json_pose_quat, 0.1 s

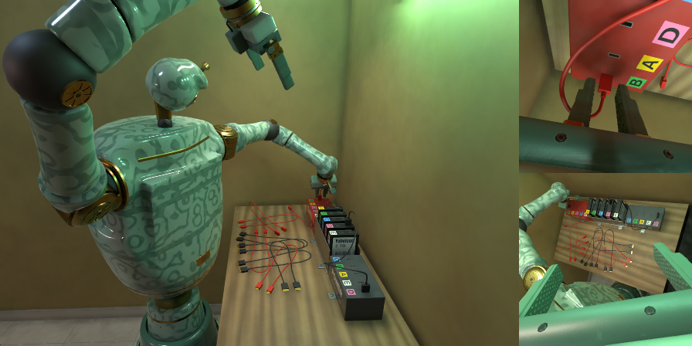R 367 22 690, 11 62 -78, 80 -52 -29, 110. L 282 712 121, -22 43 -88, -87 -49 -2, 26. Base. Camera 645 -542 700, -46 82 -34, 88 48 -2
{"right": {"position": [0.367, 0.022, 0.690], "rotation": [0.269, -0.848, -0.411, -0.197], "gripper": 0.110}, "left": {"position": [0.282, 0.712, 0.121], "rotation": [0.134, -0.839, 0.486, 0.207], "gripper": 0.026}, "base": [0.000, 0.000, 0.000]}

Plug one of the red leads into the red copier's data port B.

{"right": {"position": [0.367, 0.021, 0.690]}, "left": {"position": [0.287, 0.694, 0.159], "rotation": [0.125, -0.827, 0.504, 0.215]}}
